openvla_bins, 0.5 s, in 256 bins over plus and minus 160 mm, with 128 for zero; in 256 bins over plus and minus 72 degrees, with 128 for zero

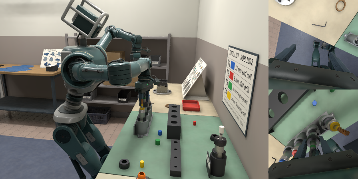R 51 72 1132, -1 96 28, -58 22 -78, 41. L 17 -136 1511, 0 96 27, 3 27 -96, 110. Base. Camera 512, 0 -96 -27

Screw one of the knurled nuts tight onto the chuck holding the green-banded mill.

127 127 128 128 194 147 72 128 128 128 128 128 128 255 128 128 128
